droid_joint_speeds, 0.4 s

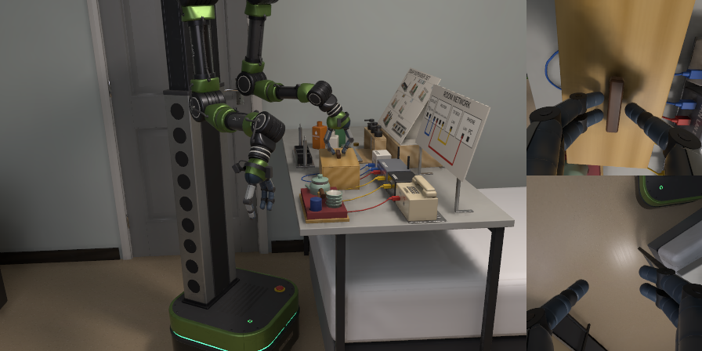R joints 26 -4 97 -37 -77 -111, 395 -448 111, 0 0 -100, 4 100 0, 59, tips 0 -39 145, 12 37 146, -12 37 147. L joints -13 -18 111 -26 -62 -137, 400 193 121, 0 0 -100, 91 41 0, 24, tips 0 21 145, 12 -20 146, -12 -20 146. Torso joints 771. Base. Camera 1064 -1633 654, -46 83 -31, 88 47 -4

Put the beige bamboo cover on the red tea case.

[0.00, 0.00, 0.00, 0.00, 0.00, 0.00, 0.53, 0.000, 0.000, 0.000, 0.000, 0.000, 0.000, 0.000, 0.000, 0.000, 0.00, 0.00, -0.01, 0.00, 0.01, 0.00, 0.84, 0.000, -0.008, 0.000, 0.000, 0.008, 0.000, 0.000, 0.013, 0.000, 0.000, 0.000, 0.000, 0.000]
